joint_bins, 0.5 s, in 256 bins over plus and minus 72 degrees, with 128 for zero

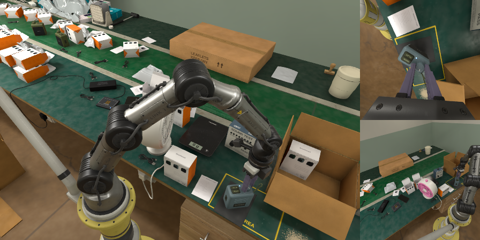R joints 50 30 14 91 0 44 62, 300 -356 863, 0 0 -100, 93 -37 0, 24. Camera -197 -368 1552, 64 37 -68, 53 -85 3

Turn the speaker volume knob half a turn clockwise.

128 128 129 128 128 128 175 107
